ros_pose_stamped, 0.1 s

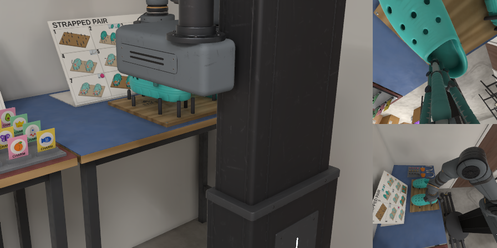R 519 -218 109, -1 -1 -100, 8 -100 1, 15. Base. Camera -588 657 449, 71 -63 -32, -66 -75 0
pose: {position: {x: 0.5191, y: -0.2182, z: 0.1087}, orientation: {x: 0.999, y: 0.039, z: -0.005, w: 0.003}}
gripper: {position: 0.0148}
base: {forward: 0.0000, left: 0.0000, turn_left: 0.000}

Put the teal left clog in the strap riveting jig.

pose: {position: {x: 0.5186, y: -0.2185, z: 0.0866}, orientation: {x: 0.999, y: 0.039, z: -0.002, w: 0.006}}
gripper: {position: 0.0000}
